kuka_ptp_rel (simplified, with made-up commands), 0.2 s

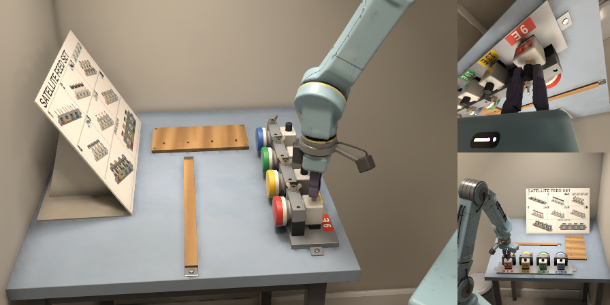R joints -15 23 4 130 -11 31 -5, 417 115 98, 1 0 -100, -32 95 0, 14. Torso joints 512. Base. Camera -3 929 692, 53 -69 -49, -80 -61 -1

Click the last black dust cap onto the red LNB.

PTP_REL {A1 -0.16, A2 1.35, A3 -0.20, A4 0.31, A5 0.29, A6 -1.93, A7 0.69}
GRIP(0.0)
